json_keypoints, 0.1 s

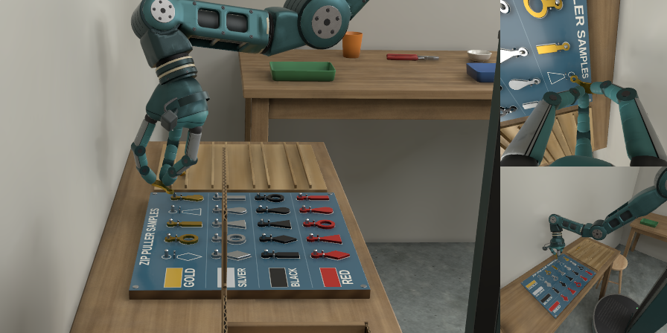R 545 187 872, 20 -5 -98, 79 -58 19, 7, tips 0 -7 154, 19 11 153, -6 3 153. Base. Camera 461 1393 1302, -4 -94 -33, -100 4 2
{"arm": {"points": [520.9, 193.0, 989.7, 534.0, 194.9, 869.7, 555.4, 179.2, 874.8], "thumb": [0.0, -6.9, 153.6], "index": [18.7, 10.8, 153.0], "middle": [-6.0, 3.4, 153.4]}, "base": [0.0, 0.0, 0.000]}

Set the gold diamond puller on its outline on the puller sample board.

{"arm": {"points": [517.6, 237.9, 989.9, 536.2, 236.6, 870.9, 554.9, 231.2, 875.5], "thumb": [0.0, 4.3, 147.3], "index": [5.9, 3.9, 146.5], "middle": [6.6, -3.5, 145.5]}, "base": [-0.1, 0.0, 0.000]}
